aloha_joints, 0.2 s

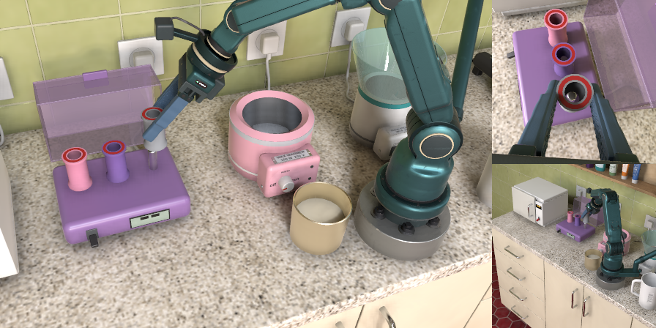R joints -15 22 96 18 27 153, 404 101 141, 53 28 -80, 47 -88 0, 35. Camera 35 654 657, 26 -70 -67, -92 -40 6
[-0.261, 0.376, 1.682, 0.309, 0.474, 2.678, 0.43]

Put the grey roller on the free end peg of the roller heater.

[-0.264, 0.402, 1.666, 0.315, 0.460, 2.673, 0.25]
